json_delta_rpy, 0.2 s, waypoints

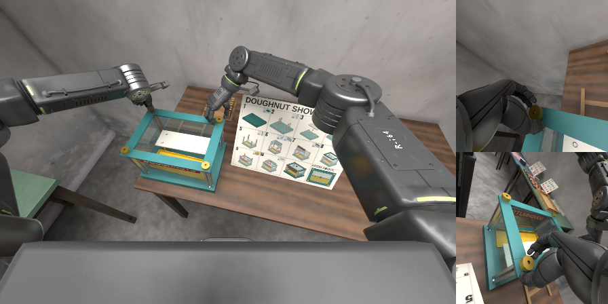R 547 34 208, 0 1 -100, -48 88 1, 35, tips 13 16 105, 20 63 105, 5 63 105, -8 34 55, -18 33 50. L 603 296 207, 0 0 -100, -82 -57 0, 34, tips 12 -16 105, 20 -63 106, 5 -63 106, -8 -34 55, -18 -33 50. Base. Head 0 58. Camera 125 2 669, 52 0 -85, 0 -100 0

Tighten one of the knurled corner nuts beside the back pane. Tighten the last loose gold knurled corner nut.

{"right": {"position": {"x": -0.4, "y": -0.3, "z": -0.3}, "rotation": {"roll": -0.1, "pitch": -0.4, "yaw": 2.0}, "thumb": {"thumb_x": -0.1, "thumb_y": 0.1, "thumb_z": 0.0}, "index": {"index_x": -0.8, "index_y": 0.5, "index_z": 0.1}, "middle": {"middle_x": 0.0, "middle_y": -0.5, "middle_z": -0.2}, "little": {"little_x": 0.4, "little_y": -0.2, "little_z": 0.1}}, "left": {"position": {"x": -1.3, "y": 0.2, "z": -0.7}, "rotation": {"roll": 0.2, "pitch": 0.2, "yaw": 0.0}, "thumb": {"thumb_x": -0.1, "thumb_y": -0.1, "thumb_z": 0.0}, "index": {"index_x": 0.0, "index_y": 0.1, "index_z": 0.0}, "middle": {"middle_x": 0.0, "middle_y": 0.1, "middle_z": 0.0}, "ring": {"ring_x": 0.0, "ring_y": 0.1, "ring_z": 0.3}, "little": {"little_x": 0.1, "little_y": -0.2, "little_z": -0.3}}, "base": {"forward": -0.4, "left": 0.9, "turn_left": 0.0}, "head": {"pan": -0.3, "tilt": -0.4}}
